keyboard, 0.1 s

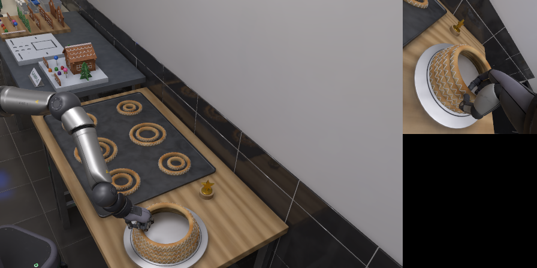R -112 953 757, 0 100 1, 99 0 17, 4, tips 15 26 90, 15 50 91, 5 37 57, -8 34 51. Base. Camera 1022, 5 60 80, 100 -9 0

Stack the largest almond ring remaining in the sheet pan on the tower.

> x4 ring 0 0 -1
